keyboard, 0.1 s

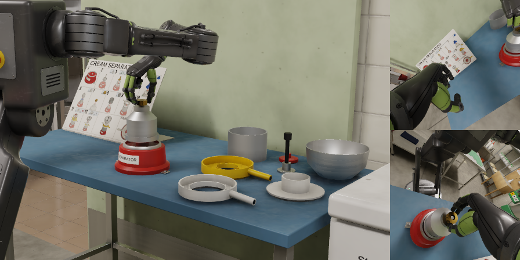R -159 312 1781, -2 100 0, -87 -2 -49, 31, tips 15 23 125, 24 70 125, 6 69 126, -10 40 66, -21 40 59. L -468 210 1916, 0 100 -1, -72 -1 -70, 25, tips 16 -19 106, 17 -74 107, 7 -43 74, -10 -40 66, -21 -40 59. Base. Camera 524, 0 22 98, 100 -1 0

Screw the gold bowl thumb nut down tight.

R> x5 thumb 0 -1 0 index 0 -1 1 middle 0 -2 0
